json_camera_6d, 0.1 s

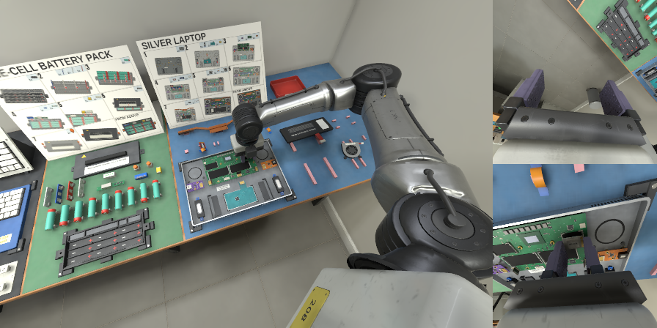R 3 -32 662, 1 48 88, 95 -28 14, 29. L -531 244 183, 0 47 88, 67 -66 35, 94. Base. Head -48 62. Camera 610, 0 -47 -88
{"right": {"position": [0.003, -0.032, 0.662], "rotation": [-0.311, -0.831, 0.460, 0.950, -0.277, 0.142], "gripper": 0.029}, "left": {"position": [-0.531, 0.244, 0.183], "rotation": [-0.743, -0.590, 0.314, 0.669, -0.656, 0.349], "gripper": 0.094}, "base": [0.000, 0.000, 0.000], "head": [-0.838, 1.081]}

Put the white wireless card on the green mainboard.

{"right": {"position": [0.003, -0.029, 0.666], "rotation": [-0.311, -0.831, 0.460, 0.950, -0.277, 0.142], "gripper": 0.025}, "left": {"position": [-0.531, 0.244, 0.183], "rotation": [-0.743, -0.590, 0.314, 0.669, -0.657, 0.349], "gripper": 0.094}, "base": [0.000, 0.000, 0.000], "head": [-0.837, 1.081]}
